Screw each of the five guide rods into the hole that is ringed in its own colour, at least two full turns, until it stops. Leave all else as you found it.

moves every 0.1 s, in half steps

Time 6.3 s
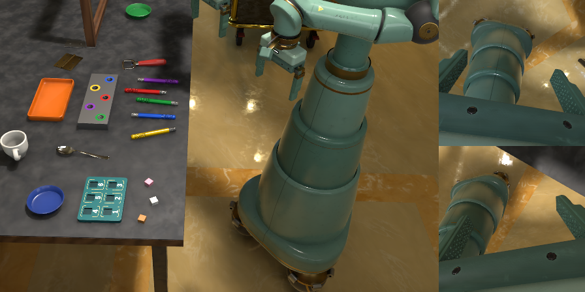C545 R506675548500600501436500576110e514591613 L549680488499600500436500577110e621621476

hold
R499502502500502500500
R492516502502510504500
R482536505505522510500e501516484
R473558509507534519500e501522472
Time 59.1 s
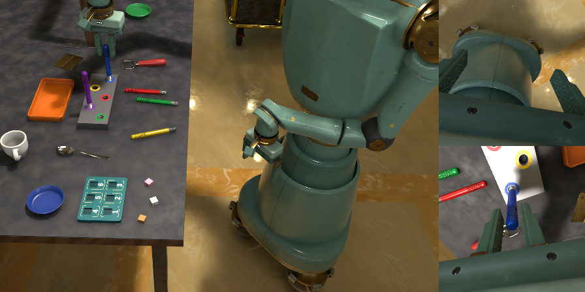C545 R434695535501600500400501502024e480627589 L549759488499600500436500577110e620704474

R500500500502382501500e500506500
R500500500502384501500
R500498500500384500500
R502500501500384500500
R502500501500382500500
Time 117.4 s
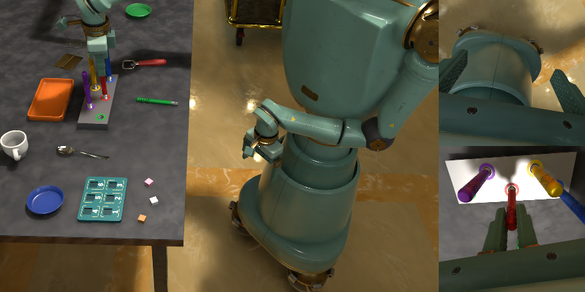C545 R434695514500600500493500600013e480648570 L549759489499600500436500577110e620704474

R500498500500610500500
R500498500500590500500
R502498501500566500500
R503498499500536500500
hold
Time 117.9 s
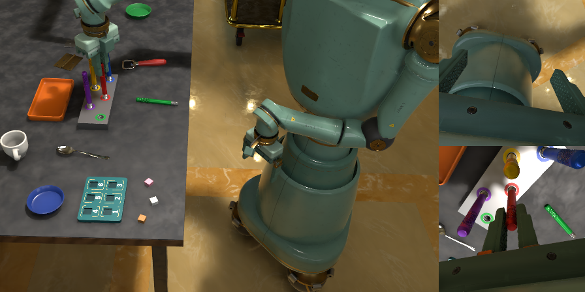C545 R434695514500600501560499580013e479646570 L549760488499600500436500577110e620704474

hold
R500498500500502500525
hold
hold
hold
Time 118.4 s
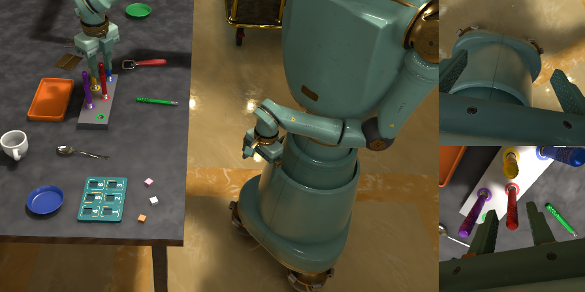C545 R434695514500600501561499579038e479645570 L549759488499600500436500577110e620704474

R502494501
R502462501
R506432502500498500500
R534446503499490494500
R567484507499480487500
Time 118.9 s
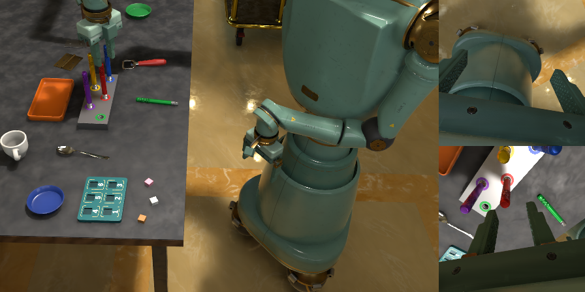C545 R439685514503600500557499582038e478641572 L549759488499600500436500577110e620704474

R585514512498470482500
R594532513495464475488
R591548511493462474500
R582562510491460473500
R566576509490462475500e517550514
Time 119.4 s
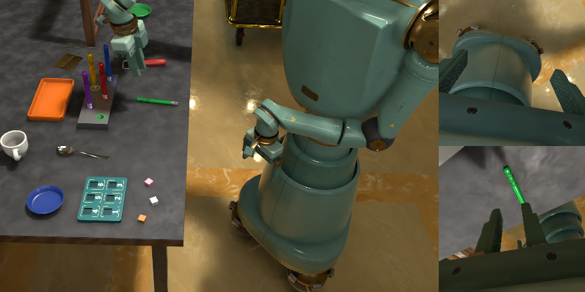C545 R461697517524597498526496596026e481646582 L549759488499600500436500577110e620704474

R546584506488466478500
R528572504492474483500
R513550501495484490500
R504526500
hold
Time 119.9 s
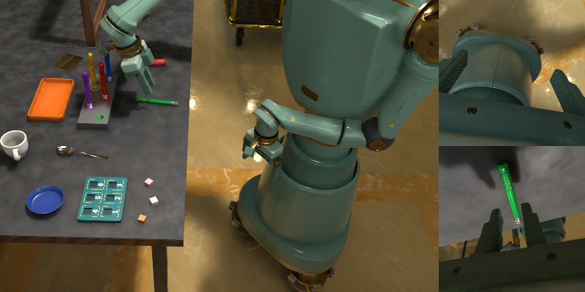C545 R466711518534594497509499600026e484656581 L549759488499600500436500577110e620704474

R502500501
hold
R500504500
R500522500
R502542501
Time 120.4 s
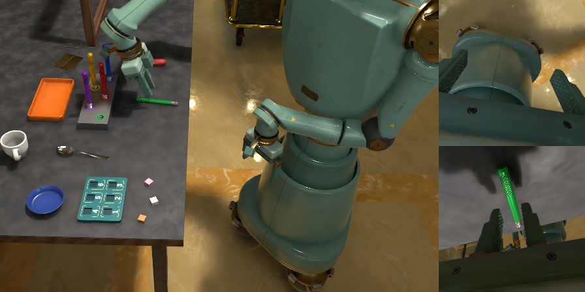C545 R467714518534594497509499600026e484657581 L549759488499600500436500577110e620704474

R502548501
R500538500
R500524500
R500512500
R500504500
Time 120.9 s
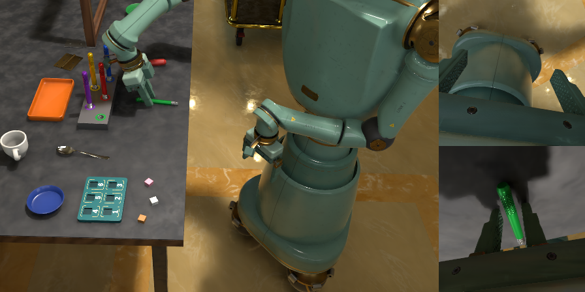C545 R466722518534594497509499600026e486661580 L549759488499600500436500577110e620704474

hold
hold
R500500500500500500474
hold
hold
R502498501
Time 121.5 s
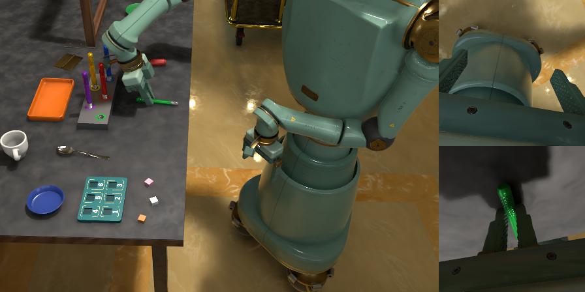C545 R466722518534594497509499600013e486661580 L549759488499600500436500577110e620704474

hold
hold
hold
R498472499495498508500
R494446494489496521500
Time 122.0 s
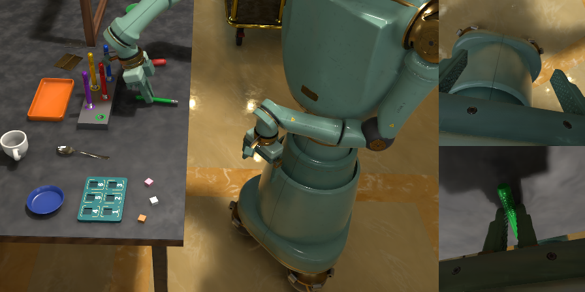C545 R466718518529595495509502600013e486660581 L549760488499600500436500577110e620704474

R481432485483490541500
R469434475477484557500
R460440467476482566500e509498537
R455450463478482571500
R451458461481484573500
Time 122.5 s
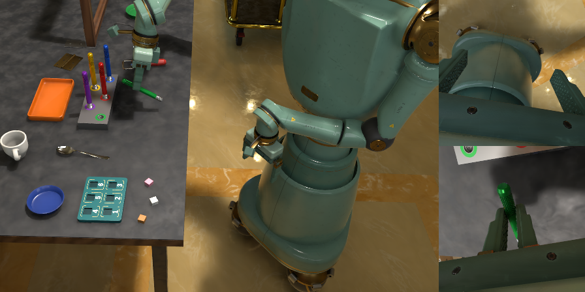C545 R456703510476594478487519597013e488657591 L549760488499600500436500577110e620705474

R450462460483484575500
R448466459486484577500
R444470457491488577500
R441472452495492578500
R441476452497494574500
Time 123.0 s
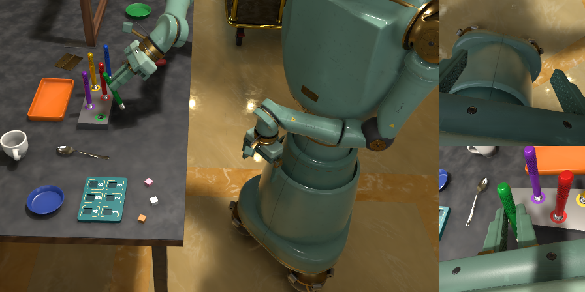C545 R440695498424556466464509593013e491665590 L549759488499600500436500577110e620704474

R450486460497496560500
R464496472500498540500
R481502485500500522500
hold
hold
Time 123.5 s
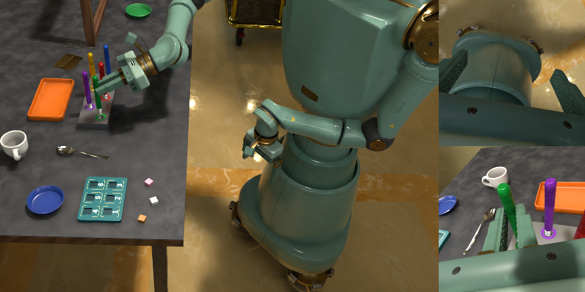C545 R434694493413534464462500592013e493671584 L549759488499600500436500577110e620704474

hold
R500500500
R500500500
R500508500
R500516500e500498500
R500514500
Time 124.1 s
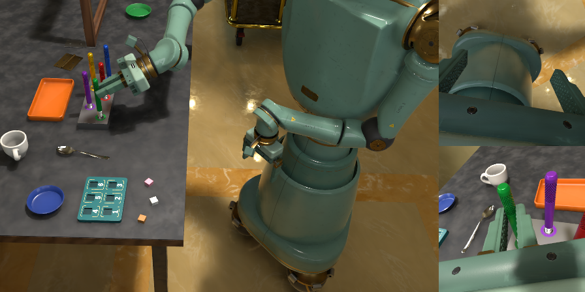C545 R433696493413534465462500593013e493671584 L549759488499600500436500577110e620704474

R500508500
R502508501
R502506501
R502504501
R500504500500502500500
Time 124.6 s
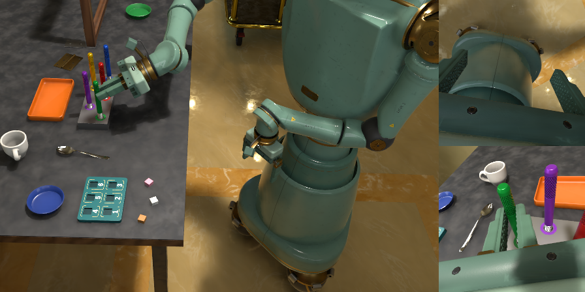C545 R434698493413535465462499593013e493671583 L549759488499600500436500577110e620704474

R500502500500518500500
R500502500500534500500
R500502500500540500500
R500502500498542499500
R500502500498542499500e526532424
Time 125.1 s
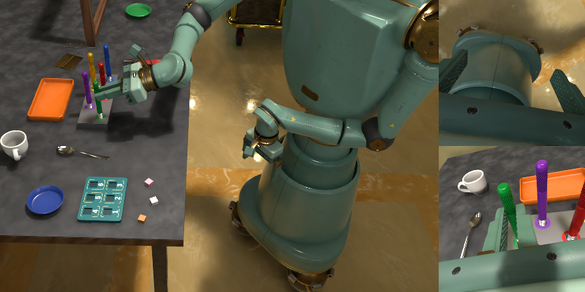C545 R434698493406534494494499600013e498681569 L549759489499600500436500577110e620704474

R500502500500542500500
R500502500500540500500
R502502501498540499500
R502500501498542499500
R502498501498540499500
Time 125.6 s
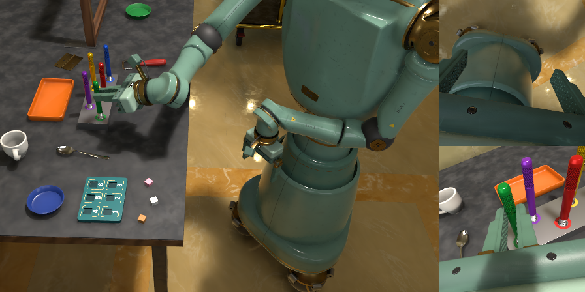C545 R434698493411534530532499595013e505685547 L549760488499600500436500577110e620704474

R503496499498524499500
R503492499
hold
hold
R500494500
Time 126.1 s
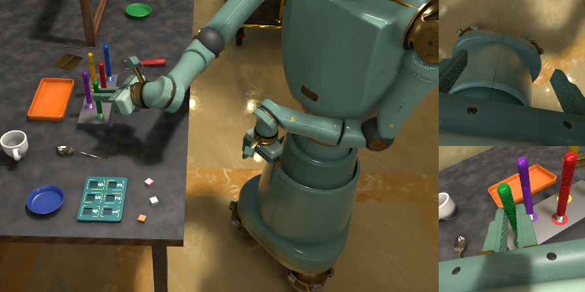C545 R434698493413535536538499592013e507685541 L549760488499600500436500577110e620704474

R500496500500500500513
hold
R500498500
hold
hold
